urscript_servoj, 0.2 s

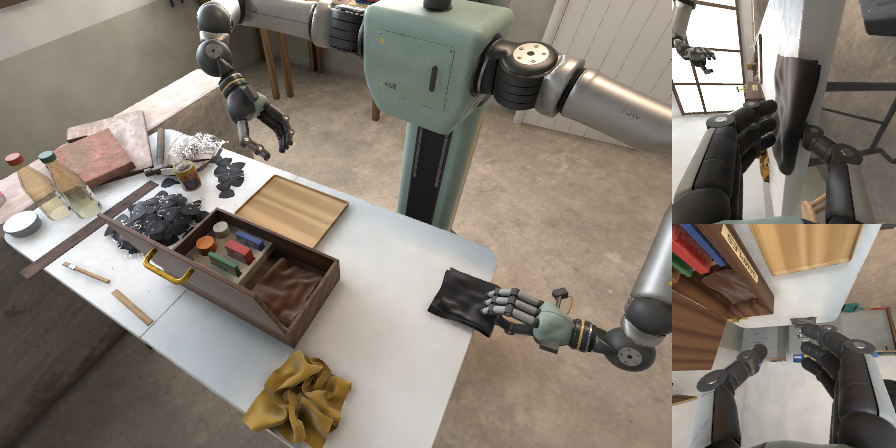R joints 110 71 -96 122 -50 33 -20, 467 -146 242, 8 74 -66, -100 4 -8, 38, tips 0 -29 145, 23 28 147, 0 27 147, -23 28 146. L joints 74 87 -118 84 -12 76 35, 395 407 14, 15 -96 -25, -3 25 -97, 19, tips 0 20 145, 23 -17 147, 0 -16 147, -23 -16 146. Torso joints 584. Base. Camera 885 418 729, -49 -46 -74, -64 77 -4
servoj([1.9172, 1.2468, -1.6674, 2.1358, -0.8734, 0.5832, -0.3490]) # right
rq_move(177) # right
set_thumb([0.000, -0.029, 0.145]) # right
set_index([0.023, 0.028, 0.147]) # right
set_middle([0.000, 0.027, 0.147]) # right
set_ring([-0.023, 0.028, 0.146]) # right
servoj([1.2868, 1.5128, -2.0559, 1.4737, -0.2013, 1.3221, 0.6085]) # left
rq_move(217) # left
set_thumb([0.000, 0.020, 0.145]) # left
set_index([0.023, -0.017, 0.147]) # left
set_middle([0.000, -0.016, 0.147]) # left
set_ring([-0.023, -0.016, 0.146]) # left
set_torso([0.584])
set_base([0.000, 0.000, 0.0000])

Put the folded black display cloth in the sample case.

rq_move(175) # right
set_thumb([0.000, -0.030, 0.145]) # right
set_middle([0.000, 0.028, 0.147]) # right
set_ring([-0.023, 0.027, 0.146]) # right
servoj([1.2761, 1.5082, -2.0540, 1.4659, -0.1858, 1.3257, 0.6158]) # left
rq_move(235) # left
set_thumb([0.000, 0.015, 0.145]) # left
set_index([0.023, -0.012, 0.147]) # left
set_middle([0.000, -0.011, 0.147]) # left
set_ring([-0.023, -0.011, 0.146]) # left
